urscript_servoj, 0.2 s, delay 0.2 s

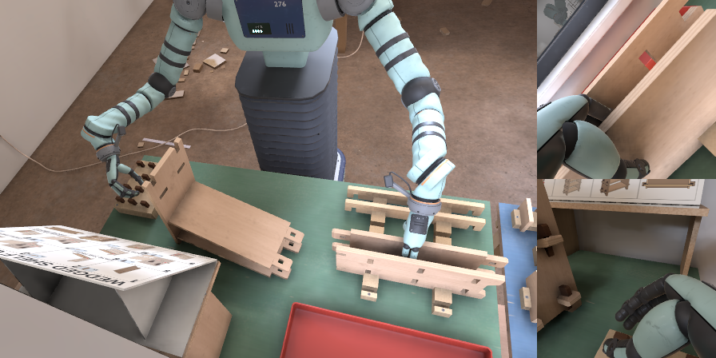R joints 24 32 15 83 92 -83 31, 551 -330 901, 5 69 -72, 100 -5 2, 21, tips 13 23 104, 17 56 105, 4 56 105. L joints 39 42 -4 71 64 -79 22, 613 411 891, 0 0 -100, -100 3 0, 19, tips 12 -23 104, 18 -56 106, 4 -54 105. Torso joints 267. Base. Camera 992 297 1692, -53 -26 -81, -23 96 -15
servoj([0.4211, 0.5598, 0.2536, 1.4404, 1.6093, -1.4450, 0.5383]) # right
rq_move(190) # right
set_thumb([0.013, 0.023, 0.104]) # right
set_index([0.017, 0.056, 0.105]) # right
set_middle([0.004, 0.056, 0.105]) # right
servoj([0.6806, 0.7330, -0.0729, 1.2339, 1.1181, -1.3863, 0.3877]) # left
rq_move(195) # left
set_thumb([0.012, -0.023, 0.104]) # left
set_index([0.018, -0.056, 0.106]) # left
set_middle([0.004, -0.054, 0.105]) # left
set_torso([0.267])
set_base([0.000, 0.000, 0.0000])

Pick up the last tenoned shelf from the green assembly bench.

servoj([0.4140, 0.5662, 0.2635, 1.4027, 1.6517, -1.4589, 0.5019]) # right
servoj([0.6675, 0.7041, -0.0882, 1.1715, 1.0770, -1.2963, 0.3279]) # left
rq_move(240) # left
set_thumb([0.012, -0.030, 0.104]) # left
set_index([0.018, -0.046, 0.106]) # left
set_middle([0.004, -0.046, 0.105]) # left
set_base([0.000, 0.000, -0.0004])
